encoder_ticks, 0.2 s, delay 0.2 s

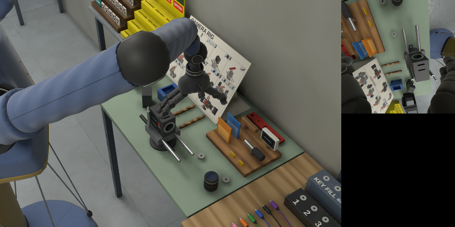R joints 130 23 -128 112 -57 27 -8, 707 -77 220, 0 3 -100, -100 -5 0, 152, tips 0 -119 157, 15 117 161, -15 118 160. Torso joints 627. Base. Camera 406 -1204 1342, 14 70 -70, 98 -20 -1
3526,2309,596,3320,1404,2352,1959,152,0,-119,157,15,117,161,-15,118,160,627,0,0,2048

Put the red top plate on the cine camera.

3453,2294,622,3143,1328,2359,2123,152,0,-118,157,15,118,160,-15,118,160,629,0,0,2048
